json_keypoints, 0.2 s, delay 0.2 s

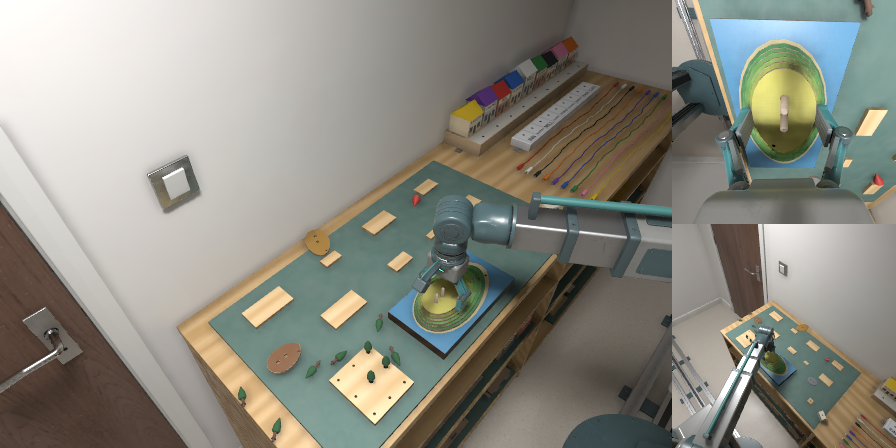R 561 289 905, 0 -1 -100, 100 6 0, 75. Base. Camera 247 843 1696, 56 -48 -68, -69 -72 -7
{"arm": {"points": [561.1, 290.0, 1024.8, 513.9, 285.6, 904.8, 608.5, 291.6, 904.8]}, "base": [0.0, 0.0, 0.000]}

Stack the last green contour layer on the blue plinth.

{"arm": {"points": [561.1, 290.0, 1022.7, 508.9, 285.3, 902.7, 613.7, 291.9, 902.8]}}
